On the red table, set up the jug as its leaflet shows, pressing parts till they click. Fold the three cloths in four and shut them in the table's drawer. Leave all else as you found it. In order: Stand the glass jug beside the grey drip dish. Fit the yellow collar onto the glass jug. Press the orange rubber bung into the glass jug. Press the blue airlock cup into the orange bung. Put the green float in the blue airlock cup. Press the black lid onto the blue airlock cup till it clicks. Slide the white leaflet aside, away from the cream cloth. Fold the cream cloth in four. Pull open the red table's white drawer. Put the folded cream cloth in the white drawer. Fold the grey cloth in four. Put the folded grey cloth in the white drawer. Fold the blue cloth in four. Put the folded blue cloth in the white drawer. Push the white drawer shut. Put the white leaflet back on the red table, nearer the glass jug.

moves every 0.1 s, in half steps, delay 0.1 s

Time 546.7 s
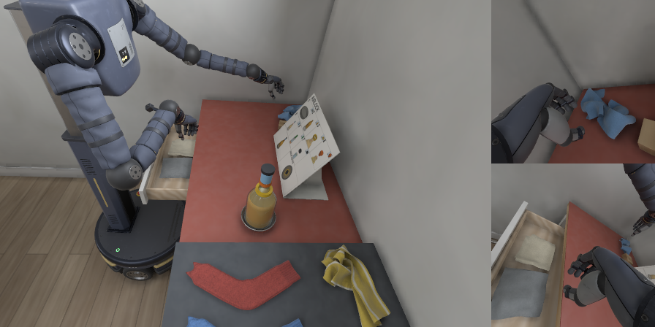C543 R446677479502600500532499595020t515531623i521564625m504568625r487568621l473570609e424637378 L558668573535593506429531436039t515480624i521426626m504426625r487426622l473424609e443619561

R527468471508522496500 L510492489483480500500
R527468471508522496500t500498501 L510492489483480500500
R527470471509522499500 L510492489484480498500
R528470470508524501500e489490473 L512490490485480499500
R528470470508524501500 L512492490485482501500
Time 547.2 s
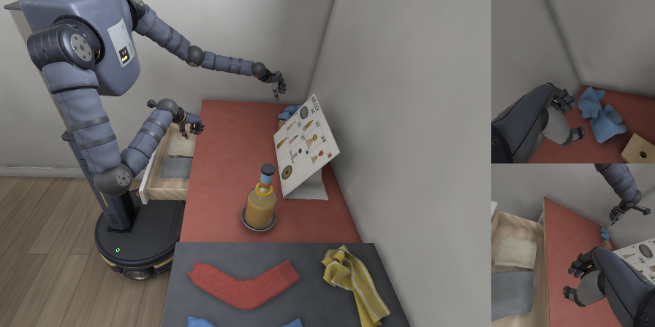C543 R454668471504600507551492586025t515527624i521566625m504567625r487568621l473570609e419635371 L561666569536593498443520420039t515480624i521426626m504426625r487426622l473424609e449618555

R527472471511524500500 L510492491483482500500
R527474473510524501500 L510494491484482498500
R525474473512524502500 L510494491485482499500
R525476473511522504500 L510492491487484500500
R524478475513522505500 L507494492489486500500
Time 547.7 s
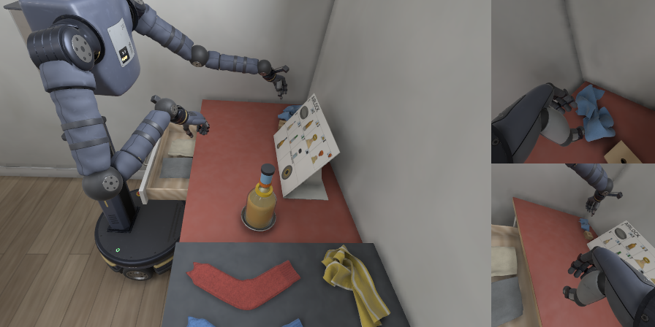C543 R461661464505599516569485571025t515527625i521567625m504567625r487568621l473570609e415633365 L564664566537592490458507410039t515480624i521426626m504426625r487426622l473424609e454616549

R523480476513524505500 L507494492490488499500
R523480476515524505500 L506496494490488499500
R523482476514522507500 L503496497
R521484478514522507500
R520486480516522508500
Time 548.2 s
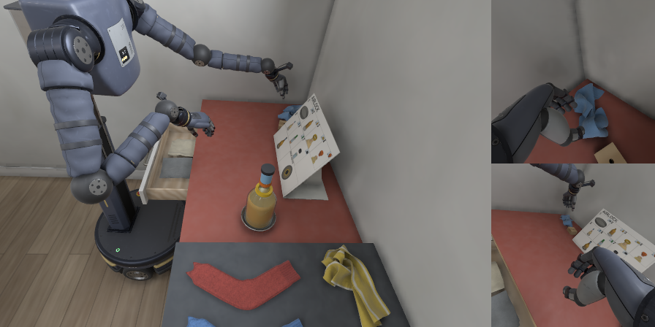C543 R468655458504596528583481552025t515527625i521567625m504567625r487568621l473570609e410632361 L566663565539591487466501406039t515480624i521426626m504426625r487426622l473424609e458613546

R520488480516522508500
R518488479516520508500
R517488481516520508500
R517490481516520508500
R517492483516520508500
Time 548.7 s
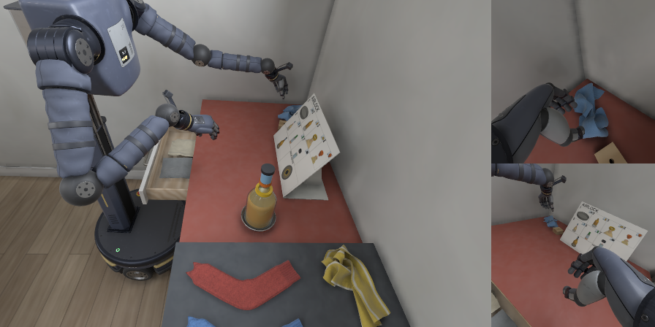C543 R473652453504591542593482531025t515527625i521567625m504567625r487568621l473570609e405631359 L566663565539591487466501406039t515480624i521426626m504426625r487426622l473424609e458613546

R516494485514520509500
R516494485514520509500
R514494484516520508500
R514494486516520508500
R511496487514518507500
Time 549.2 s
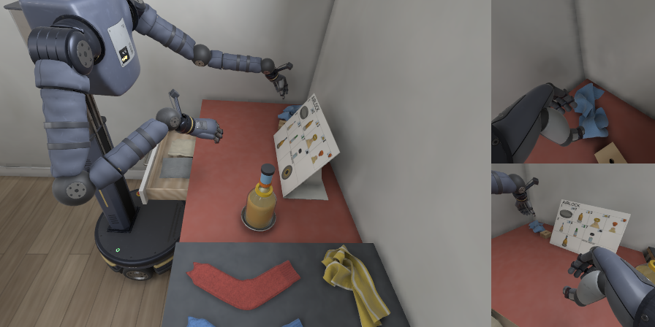C543 R477650449506584554598486511025t515527625i521567625m504567625r487568621l473570609e400632359 L566663565539591487466501406039t515480624i521426626m504426625r487426622l473424609e458613546

R511496487514518507500
R511496487513518507500e488504504
R512496490513516507500e490504505
R510498489513516507500
R508498490511516506500
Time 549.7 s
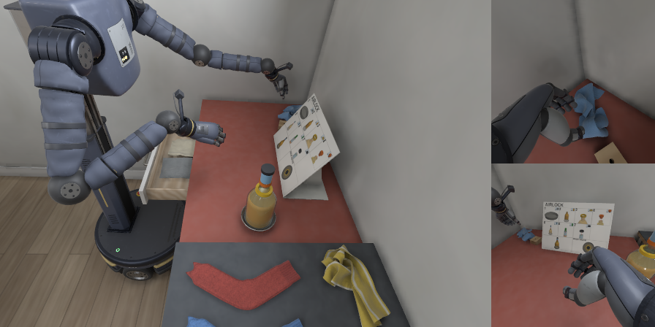C543 R480648446510577563600493494025t515527625i521567625m504567625r487568621l473570609e396633361 L566663565539591487466501406039t515480624i521426626m504426625r487426622l473424609e458613546

R508496490511514506500
R507498492511514506500
R510498491509514503500
R507498492508512503500
hold
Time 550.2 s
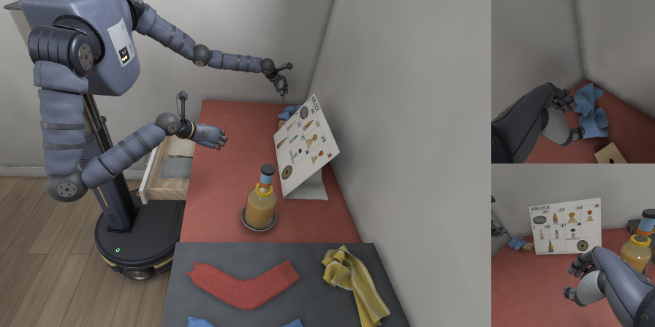C543 R483647444515571569598499480025t515527625i521567625m504567625r487568621l473570609e392635364 L566663565539591487466501406039t515480624i521426626m504426625r487426622l473424609e458613546

hold
hold
R502504501 L500504500
R500516500e502516501 L500516500e502512505
R500530500e503534499 L500530500e502530505
R500544500e500544500 L500544500e502542501
